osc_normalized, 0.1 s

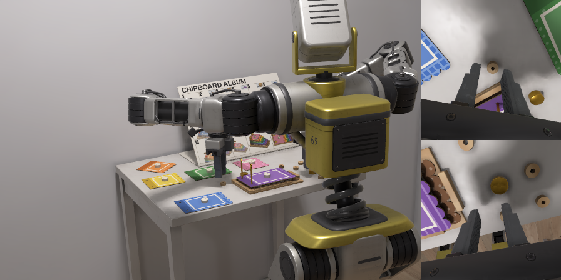R 361 -134 45, 0 0 -100, 5 -100 0, 29. L 418 157 46, 0 0 -100, 77 -64 0, 29. Base. Camera -1178 674 653, 92 -28 -29, -31 -95 -5

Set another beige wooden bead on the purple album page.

[-0.015, -0.131, 0.000, -0.009, 0.005, -0.025, 0.47, 0.001, -0.009, -0.001, 0.000, 0.000, 0.000, 0.47, 0.000, 0.000, 0.000]
